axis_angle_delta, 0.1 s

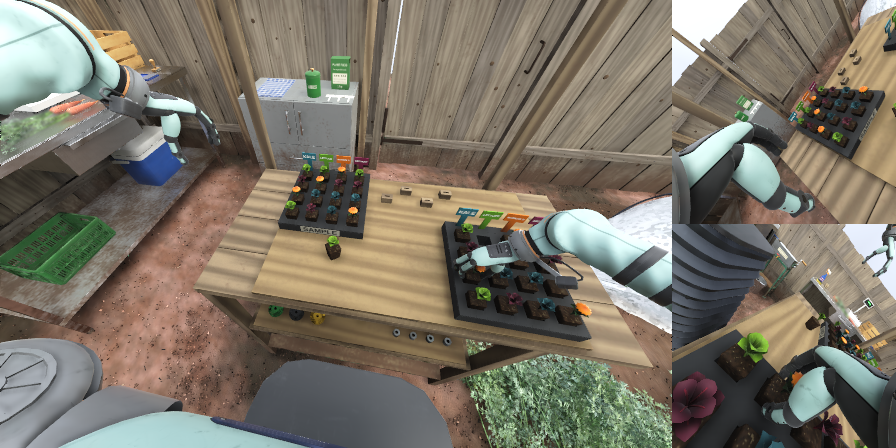R 418 -257 60, 0 0 -100, 2 100 0, 29, tips 13 17 104, 18 58 105, 3 59 105. L 449 347 322, 0 0 -100, -97 26 0, 63, tips 13 -1 104, 18 -77 105, 3 -77 105. Base. Head 10 46. Camera 111 14 558, 63 12 -77, 18 -98 -1

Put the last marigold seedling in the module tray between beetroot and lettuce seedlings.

right position: 0.0 0.0 -0.4; rotation: -0.67 -0.71 -0.20 0.1; gripper: 1.4; thumb: 0.1 1.1 -0.2; index: 0.0 -0.8 -0.2; middle: 0.0 -0.3 -0.1
left position: 0.0 0.0 0.0; gripper: 6.4; thumb: 0.0 0.0 0.0; index: 0.0 0.0 0.0; middle: 0.0 0.0 0.0
base: 0.0 0.0 0.0
head: -0.1 -0.1
